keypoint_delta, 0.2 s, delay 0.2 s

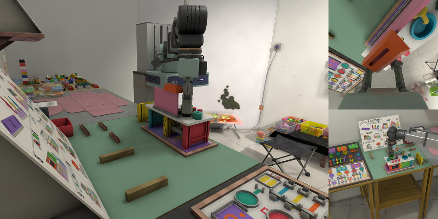R 68 151 550, 0 100 0, 18 0 98, 32. Camera 269, 0 28 96, 100 -1 0

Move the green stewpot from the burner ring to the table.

R508477488500501504498501495
